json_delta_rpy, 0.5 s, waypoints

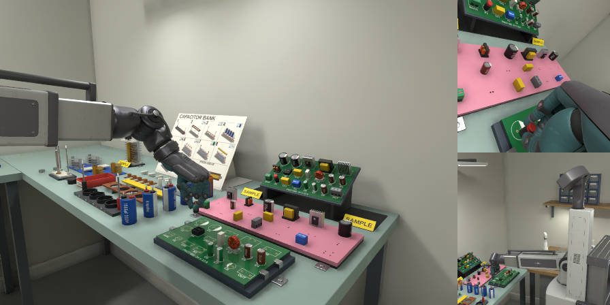R 689 7 57, 1 2 -100, 64 -77 -1, 2, tips 15 40 121, 24 61 123, 6 52 122, -8 28 64, -17 31 57. Base. Camera 309 -566 312, 64 75 -18, 76 -65 0

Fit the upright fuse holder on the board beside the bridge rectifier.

{"arm": {"position": {"x": -76.0, "y": -44.1, "z": 0.3}, "rotation": {"roll": -0.5, "pitch": 0.3, "yaw": -31.5}, "grip": 0.00, "thumb": {"thumb_x": 1.8, "thumb_y": 16.8, "thumb_z": -7.2}, "index": {"index_x": -2.5, "index_y": -13.4, "index_z": -4.1}, "middle": {"middle_x": -0.4, "middle_y": -4.8, "middle_z": -2.5}, "ring": {"ring_x": -0.2, "ring_y": 0.0, "ring_z": -0.9}, "little": {"little_x": 0.5, "little_y": 0.0, "little_z": 0.7}}}
